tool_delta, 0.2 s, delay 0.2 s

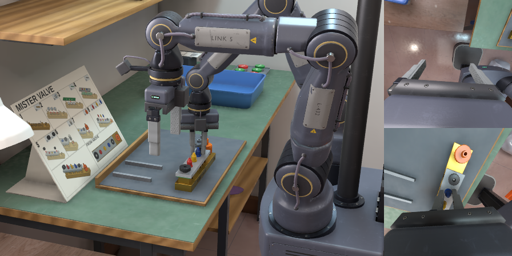R 31 744 1738, 0 100 0, 99 0 12, 20. L -45 496 1214, 0 100 0, 31 0 95, 110. Base. Camera 1630, 1 36 93, 100 -2 0

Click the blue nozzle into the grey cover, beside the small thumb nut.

R500500491500500500506 L500500500500500500500 B500500500
